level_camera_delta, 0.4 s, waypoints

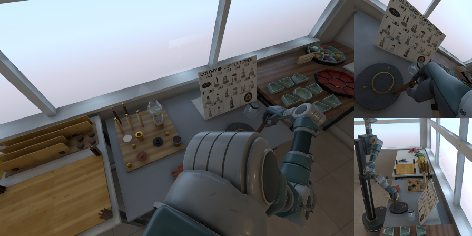R 442 637 451, -1 100 2, -11 -2 99, 7, tips 16 32 124, 15 63 126, 6 45 69, -10 42 62, -21 41 56. Base. Head -61 53. Camera 804, 0 80 60, 100 0 0

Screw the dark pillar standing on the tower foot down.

R499500500500500500503t488500500i511500500m500500500r500500500l500500500 B500500500 E501500
